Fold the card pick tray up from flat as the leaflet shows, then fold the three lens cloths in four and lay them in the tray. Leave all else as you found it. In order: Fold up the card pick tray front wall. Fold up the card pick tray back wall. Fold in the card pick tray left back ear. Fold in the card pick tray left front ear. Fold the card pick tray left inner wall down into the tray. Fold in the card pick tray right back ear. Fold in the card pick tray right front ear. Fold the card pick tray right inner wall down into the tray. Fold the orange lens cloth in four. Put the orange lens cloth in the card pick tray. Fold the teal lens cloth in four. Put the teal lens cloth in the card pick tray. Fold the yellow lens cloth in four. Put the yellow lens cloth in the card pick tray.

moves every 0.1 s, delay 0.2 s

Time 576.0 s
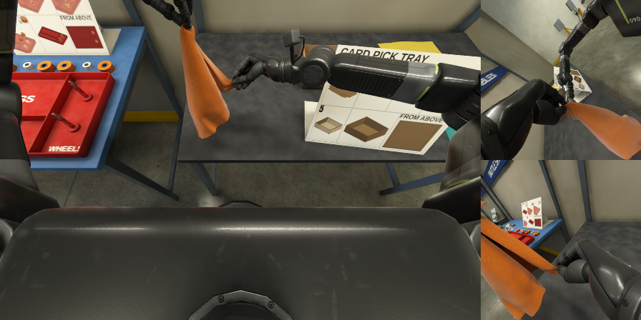C567 R494595352421556476468496595000t515551621i523553627m504550627r487547622l473549609e607559302 L471548341533593512406531516000t518452621i521440627m504450623r487451621l473449610e388557300 E500566

hold
hold
R510494501501502496500 L499504503498499499500
R520489502502504492500 L498509507497498497500
R527486504503505489500e513479491 L497512510497497496500
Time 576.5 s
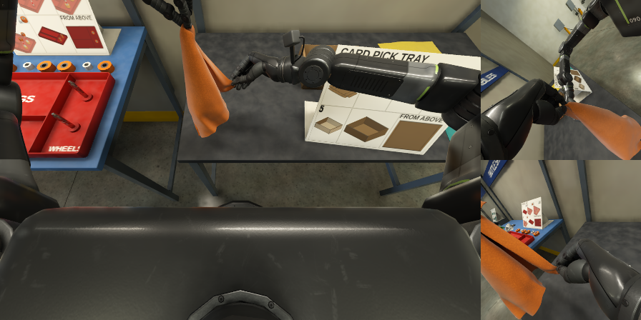C567 R494595352421556476468496595000t515551621i523553627m504550627r487547622l473549609e607559302 L471548341533593512406531516000t518452621i521440627m504450623r487451621l473449610e388557300 E500566

R526487503503505489500e512480491 L497512510497497496500
R525486503504505488500e511481491 L497512509497498496500
R524486502504505488500e508483492 L497512509497498496500
R521483502503505488500 L497512510497497495500
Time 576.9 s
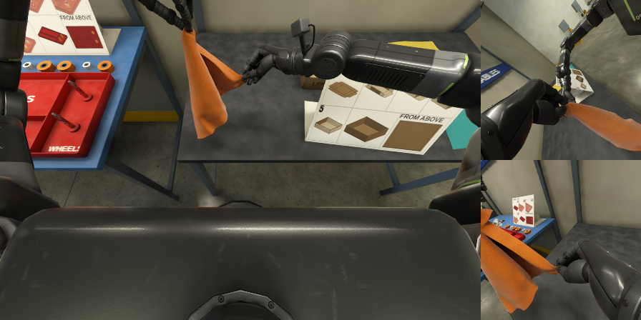C567 R502591354427566482473497596000t515551621i523553627m504551627r487547622l473549609e611552298 L470552344537592510407536512000t518452621i521440627m504450623r487451621l473449610e388560299 E500566

R520481502503505489500 L496512510497497496500
R516480501503505489500 L496512510497498496500
R515479502503504488500 L497511510497498496500
R512478501503504488500 L497512509497497496500
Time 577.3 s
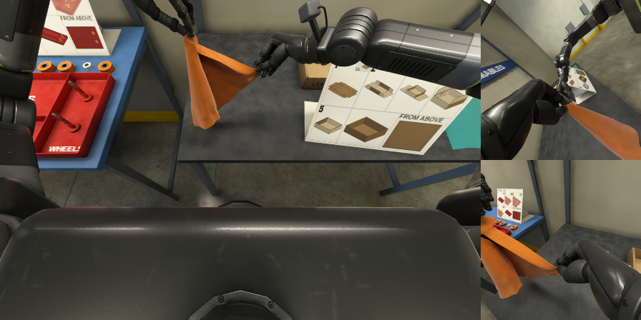C567 R511586355437577490480496598000t515551621i523554627m504551627r487547622l473549609e614546295 L469558348542590507409542507000t518452621i521440627m504449623r487451621l473449610e388565298 E500566

R510477501503505488500 L497513509497497496500
R507476500504505489500 L496513509497497496500
R505475501504505488500 L497512510497498496500
R502475500503505488500 L497512510497498496500
